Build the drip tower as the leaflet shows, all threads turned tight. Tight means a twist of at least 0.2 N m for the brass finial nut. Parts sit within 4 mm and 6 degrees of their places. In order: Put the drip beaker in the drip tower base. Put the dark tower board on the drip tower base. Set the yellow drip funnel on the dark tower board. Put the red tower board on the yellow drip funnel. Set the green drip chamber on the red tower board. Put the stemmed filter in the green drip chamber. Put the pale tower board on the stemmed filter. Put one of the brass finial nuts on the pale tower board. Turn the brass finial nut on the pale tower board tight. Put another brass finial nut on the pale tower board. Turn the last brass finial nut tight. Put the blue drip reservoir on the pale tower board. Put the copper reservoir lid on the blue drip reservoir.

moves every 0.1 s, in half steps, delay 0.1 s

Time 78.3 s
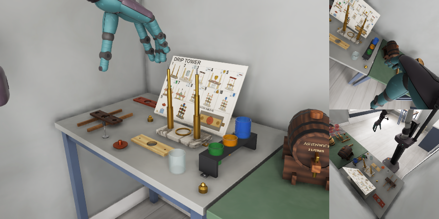C521 R483529392500600500577500564096t515488623i521606624m504606625r487607622l472604602e398424393

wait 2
Ri501500500r500489501l500498501
Ri502500500m501500500r500458494l502476507
Ri502500500m502500500r502437467l506446496
Rm502500500r503450448l507439468
Rl505462455
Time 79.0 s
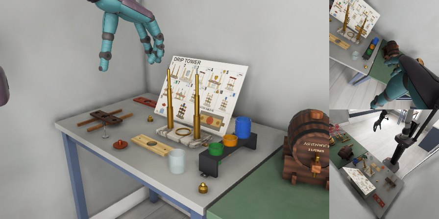C521 R483529392500600500577500564096t515488623i523605624m505606625r488562613l474576609e398424393

Rl501489465
Rl500500486
Rt500501500i500499500m500499500r500500495l500501494
R502506506t500511501i500492501m500489500
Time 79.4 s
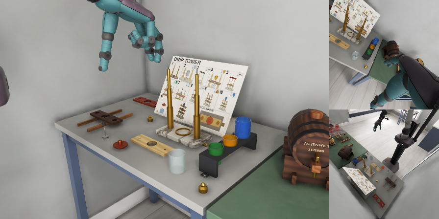C521 R483529392500600500577500564096t515488623i523606624m506606625r490540571l478538563e398424393

R505518516500498500500
R510538531500494500500t500507501i501493501m500495500
R515558547500492500500i501498500m500499500
R520576561500490500500i500498500m500499500
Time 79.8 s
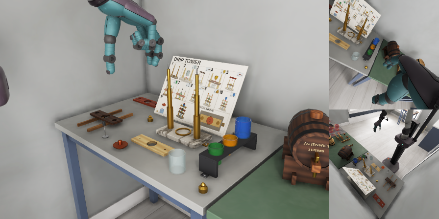C521 R484532394500600500576500565084t515498624i523597625m506597625r490540566l478539560e400425392

R524588572499488498500
R526594578498488497500
R527596580497488495500
R525596581497488495500
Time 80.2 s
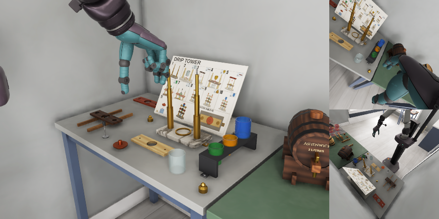C521 R488546406500600500572500570083t515498625i523595625m506596625r490540566l478539560e411430386

R525596581497486495500
R527596580498488497500
R527596580498488497500
R526596583497488495500
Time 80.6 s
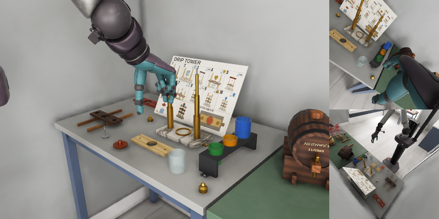C521 R493563419502600498566500575083t515498625i523595625m506596625r490540566l478539560e427441379

R527596580497486495500
R525596581497486495500
R527596580497488495500
R525596581497488495500
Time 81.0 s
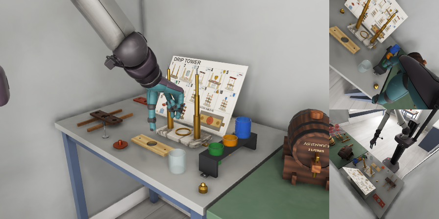C521 R498580433504600496560500580083t515498625i523595625m506596625r490540566l478539560e443458376

R527596580500488496500
R524590575501488497500
R521582567501490497500
R515564554499492498500
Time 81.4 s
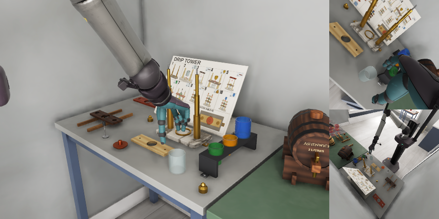C521 R503597447507600496554500584083t515498625i523595625m506596625r490540566l478539560e456476380

R511548540499494498500
R506528525
hold
R499502503
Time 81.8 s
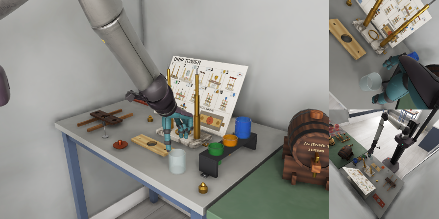C521 R506607455507600495551500586083t515498625i523595625m506596625r490540566l478539560e462486386

hold
hold
R498498501500498500500
Ri500499500m500499500
R497508499t500504500i500495500m500495500
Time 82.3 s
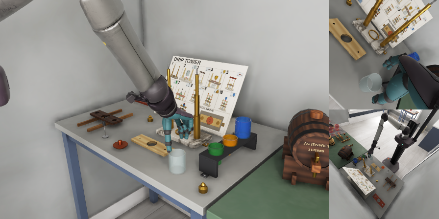C521 R506608456507600495550500586083t515498625i523595625m506596625r490540566l478539560e462487386

R497522499
R496540498t500504500i500495500m500495500
R497552499t500503500i500495500m500495500
R497552499t500503500i500495500m500495500
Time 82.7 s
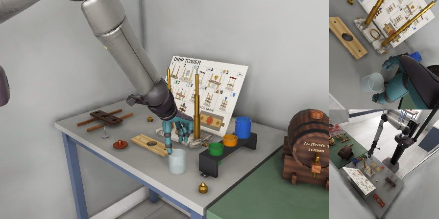C521 R506611456507600495550500587074t515502625i523590625m506591625r490540566l478539560e463490386

R497544499t500503500i500495500m500495500
R499528498t500503500i500495500m500495500
Rt500503500i500495500m500495500
Rt500504500i500495500m500495500
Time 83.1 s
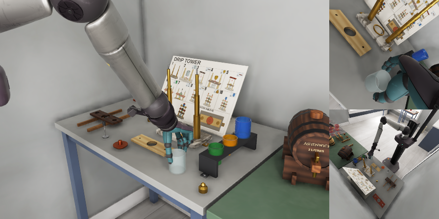C521 R506619456507600495550500587064t515505625i523584625m506584625r490540566l478539560e464498384

Ri500495500m500495500
Rt500504500i500495500m500495500
Rt500504500i500495500m500495500
Rt500504500i500495500m500495500
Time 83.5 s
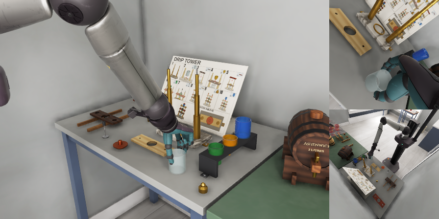C521 R506619456507600495550500587054t515509625i523578625m506578625r490540566l478539560e464499384

Rt500500499i500499500m500499500
Rt500509499i500497499m500497498r500501498l500500498
Rt501519498i499493499m500493498r500500497l501500497
Rt501523497i499490498m500490497r500500497
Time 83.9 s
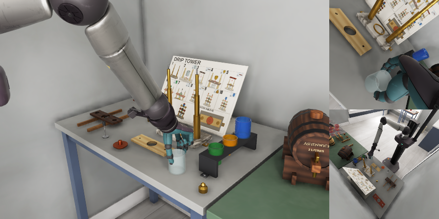C521 R506619456507600495550500587051t515509624i524576625m506576625r490540566l478539560e464499384

Rr500500497l501501497
R496496500t501523497i499487498m500488497r500500497
Rr500500497l501500498
Rm500488497r500500497l500500498
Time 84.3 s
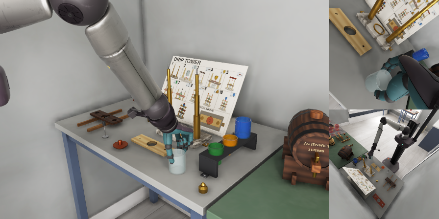C521 R506619456507600495550500587049t515512624i524575625m506576625r490540562l479540556e464499384

hold
Rr500501497l500500498
hold
R497496499l500501498
R498486501r499501498
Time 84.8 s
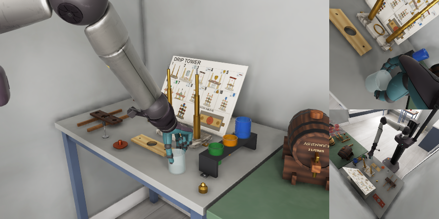C521 R506619456507600495550500587049t515511624i524575625m506575625r491541558l479540553e464499384

R497476507500502500500
R496472524502504499500e500482507
R494472546502508499500t502524497r500502499l500501499e503490517
R493472575502512499500e510502534
